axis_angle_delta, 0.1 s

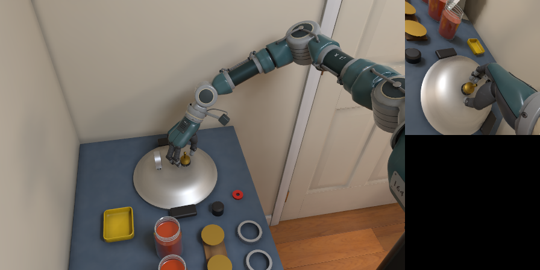R 502 -428 83, 0 0 -100, 85 53 0, 47, tips 15 16 125, 24 78 125, 6 78 125, -10 41 65, -22 40 57. Base. Camera 584 342 944, -13 -70 -70, -98 18 0

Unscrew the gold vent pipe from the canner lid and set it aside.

position: 0.0 0.1 0.0; rotation: 0.00 0.00 -1.00 12.9; gripper: 4.6; thumb: 0.0 0.0 0.0; index: 0.0 0.0 0.0; middle: 0.0 0.0 0.0; ring: 0.0 0.0 0.0; little: 0.0 0.0 0.1
base: 0.0 0.0 0.0
